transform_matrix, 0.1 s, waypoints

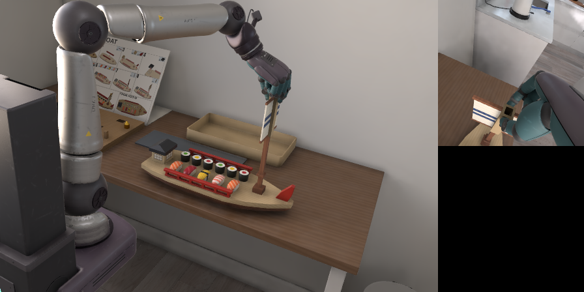R 480 -271 337, 31 -1 -95, 3 -100 2, 8, tips 15 31 124, 15 61 125, 7 45 63, -10 43 57, -21 39 53. Base. Camera -534 -589 721, 81 37 -46, 46 -88 10
matrix: 0.951 0.027 0.309 0.480 0.031 -0.999 -0.010 -0.271 0.308 0.019 -0.951 0.337; gripper: 0.008; thumb: 0.015 0.031 0.124; index: 0.015 0.061 0.125; middle: 0.007 0.045 0.063; ring: -0.010 0.043 0.057; little: -0.021 0.039 0.053
base: 0.000 0.000 0.000

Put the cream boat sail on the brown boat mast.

matrix: 0.951 0.027 0.309 0.480 0.031 -0.999 -0.009 -0.271 0.308 0.018 -0.951 0.333; gripper: 0.000; thumb: 0.016 0.045 0.120; index: 0.018 0.048 0.121; ring: -0.010 0.043 0.056; little: -0.020 0.039 0.053
